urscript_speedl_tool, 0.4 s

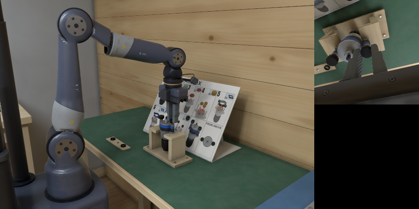R 55 330 953, 0 100 0, 60 0 -80, 19. Base. Camera 492, 0 28 96, 100 1 0

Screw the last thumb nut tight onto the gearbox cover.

speedl(in_tool([0.001, -0.001, 0.000, 0.00, 0.00, -2.02]), a=5)
rq_move(175)
set_base([0.000, 0.000, 0.000])
